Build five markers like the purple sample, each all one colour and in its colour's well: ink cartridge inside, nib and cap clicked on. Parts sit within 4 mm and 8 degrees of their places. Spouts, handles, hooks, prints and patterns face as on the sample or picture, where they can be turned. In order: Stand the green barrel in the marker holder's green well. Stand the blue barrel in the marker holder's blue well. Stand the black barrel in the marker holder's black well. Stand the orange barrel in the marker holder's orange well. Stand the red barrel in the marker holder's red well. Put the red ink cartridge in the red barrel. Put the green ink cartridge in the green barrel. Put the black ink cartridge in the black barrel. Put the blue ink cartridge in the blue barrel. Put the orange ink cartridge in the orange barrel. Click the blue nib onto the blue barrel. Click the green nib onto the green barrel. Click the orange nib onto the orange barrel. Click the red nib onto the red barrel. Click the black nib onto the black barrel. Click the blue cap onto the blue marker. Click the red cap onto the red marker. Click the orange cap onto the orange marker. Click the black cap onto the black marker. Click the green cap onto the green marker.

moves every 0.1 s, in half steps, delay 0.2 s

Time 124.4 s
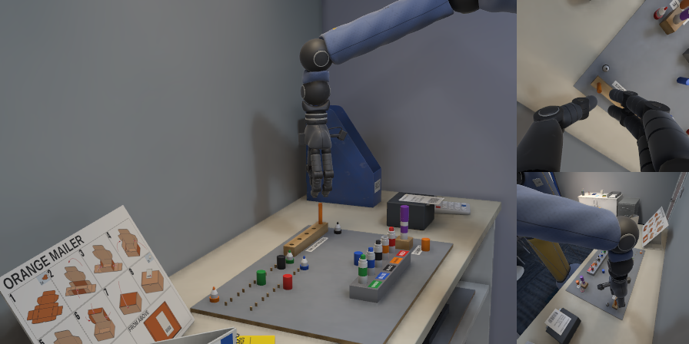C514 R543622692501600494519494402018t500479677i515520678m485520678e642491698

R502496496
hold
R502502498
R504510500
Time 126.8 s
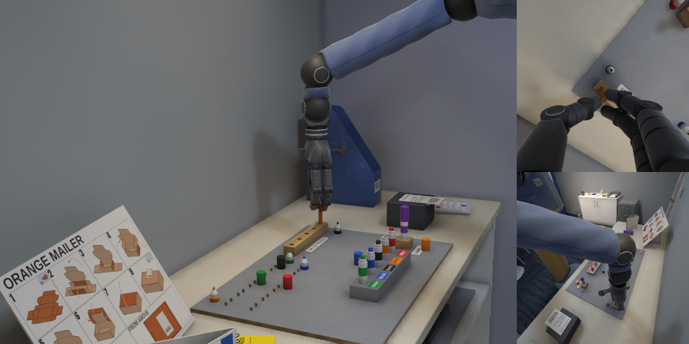C514 R543631692501600495519495402000t500488676i515512679m485507676e640495697

R502436496e506474502
R505418490500498500500e510470503
R511412475500494498500
R518412453500486498500
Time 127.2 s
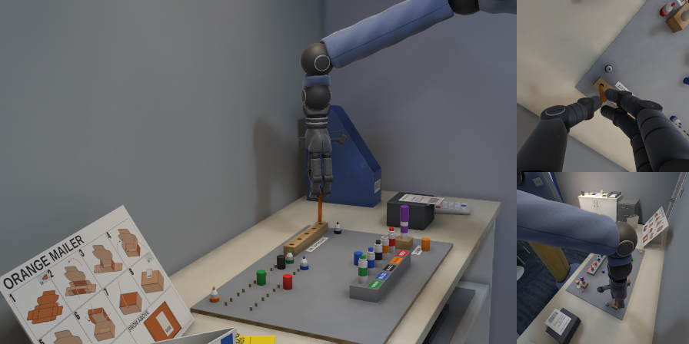C514 R543619692500600495519495402000t500488676i515512679m485507676e644489699

R528410427500476500500
R537414408500470500500
R544418394500466498500e512466501
R544430390500464498500e502466496
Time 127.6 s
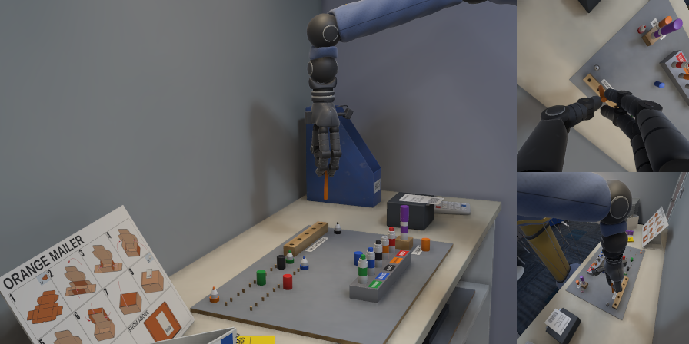C514 R549600678501600495535495406000t500488676i515512679m485507676e650482700

R544452388500462498500
R544476388500464498500
R544490390498464498500
R544498388498464496500e474492491
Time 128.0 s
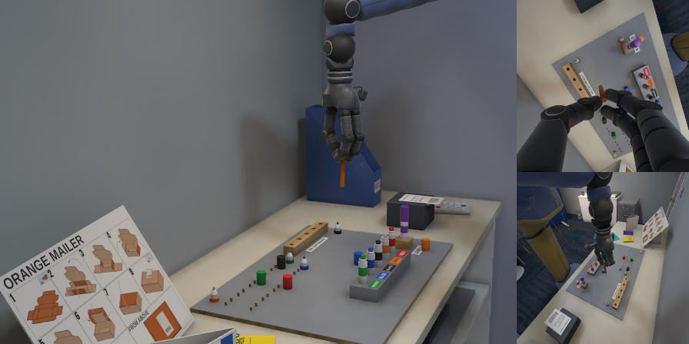C514 R556590657502600497556497417000t500488676i515512679m485507676e652477700

R544504388498464498500e469488486
R544514388498462498500
R546534392498464498500
R539550404498470498500
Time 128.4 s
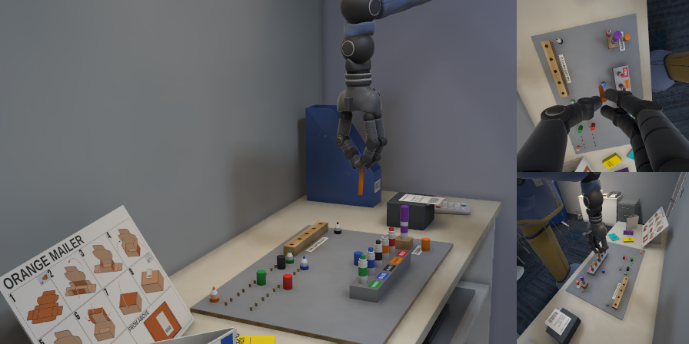C514 R566591631503600498578496438000t500488676i515512679m485507676e644474697

R530562425498476498500
R523560449498484498500e467526488
R511544473498492500500e484518495
R507524490
